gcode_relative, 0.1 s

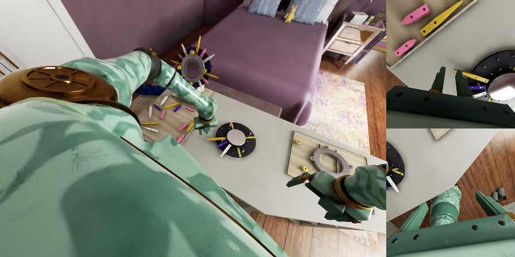R 382 -154 257, 0 0 -100, 0 -100 0, 110. L 394 310 78, 0 1 -100, 85 -53 -1, 24. Base. Head 48 57. Camera 81 52 736, 36 40 -84, 74 -67 0

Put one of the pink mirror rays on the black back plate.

T2 G91 G1 X-6.1 Y6.9 Z-0.1 A0.0 B0.0 C9.4 S24.2
